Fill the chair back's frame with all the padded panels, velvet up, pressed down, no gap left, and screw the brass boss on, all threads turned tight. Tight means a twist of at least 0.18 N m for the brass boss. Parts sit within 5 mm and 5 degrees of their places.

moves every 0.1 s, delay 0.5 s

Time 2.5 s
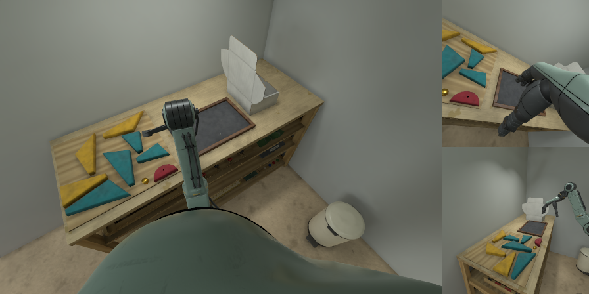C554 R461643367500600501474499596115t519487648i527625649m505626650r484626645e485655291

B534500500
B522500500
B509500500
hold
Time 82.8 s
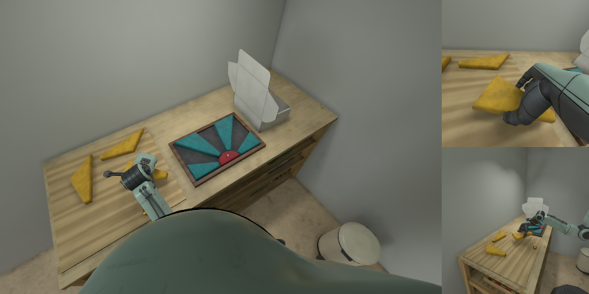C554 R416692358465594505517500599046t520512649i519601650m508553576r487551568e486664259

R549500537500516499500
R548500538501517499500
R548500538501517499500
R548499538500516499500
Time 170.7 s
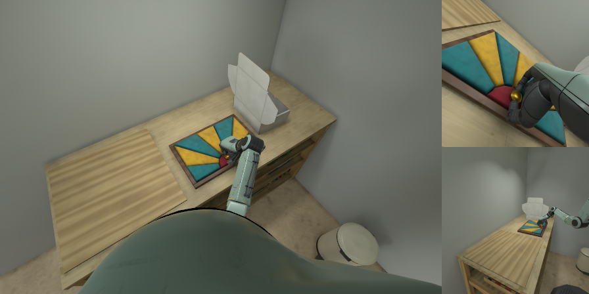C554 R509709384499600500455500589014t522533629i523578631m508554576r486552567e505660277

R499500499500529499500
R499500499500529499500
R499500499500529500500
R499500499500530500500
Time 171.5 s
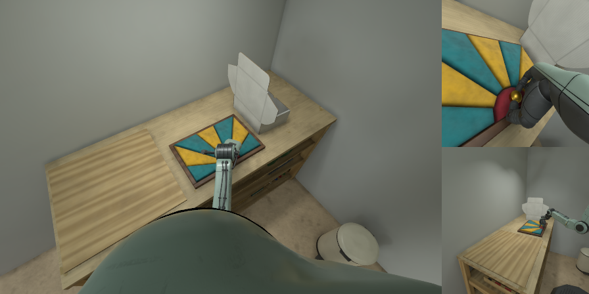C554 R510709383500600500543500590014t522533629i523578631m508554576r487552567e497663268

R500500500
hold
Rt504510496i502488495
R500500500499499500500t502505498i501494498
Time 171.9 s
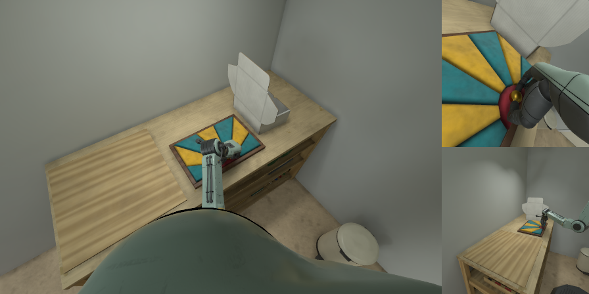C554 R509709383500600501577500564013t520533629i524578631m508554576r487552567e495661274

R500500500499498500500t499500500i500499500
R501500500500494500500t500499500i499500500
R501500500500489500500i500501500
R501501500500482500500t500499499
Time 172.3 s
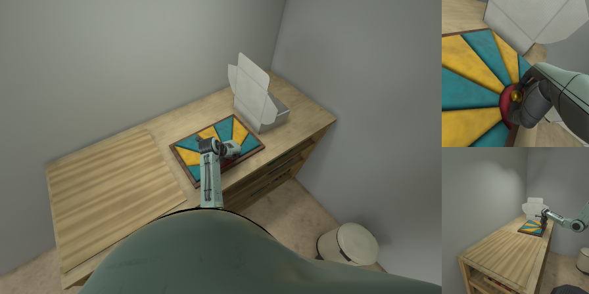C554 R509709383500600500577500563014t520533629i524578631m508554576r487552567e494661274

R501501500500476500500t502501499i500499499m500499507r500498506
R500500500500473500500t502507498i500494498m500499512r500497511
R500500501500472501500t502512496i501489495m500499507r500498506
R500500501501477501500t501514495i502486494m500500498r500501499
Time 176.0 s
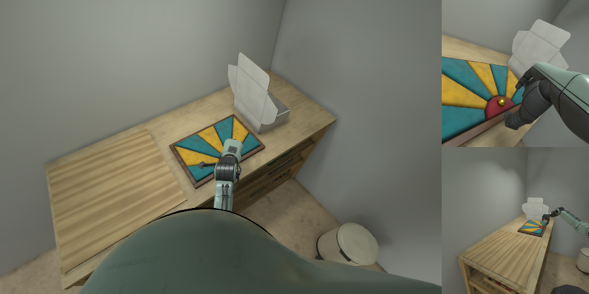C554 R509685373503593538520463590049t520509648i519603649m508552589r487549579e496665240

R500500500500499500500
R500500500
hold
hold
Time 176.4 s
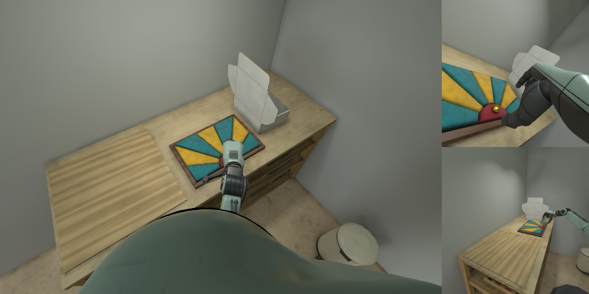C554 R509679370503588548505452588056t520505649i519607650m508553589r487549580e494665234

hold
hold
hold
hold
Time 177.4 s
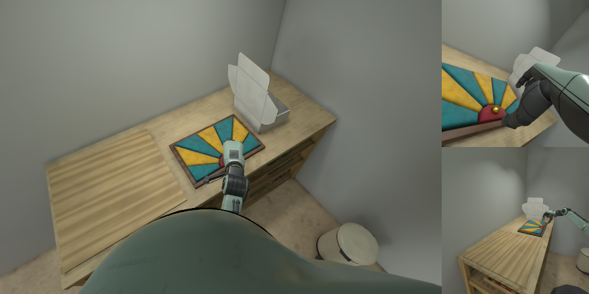C554 R509679370502588548505452588056t519505649i519607650m508553589r487549580e494665234

done
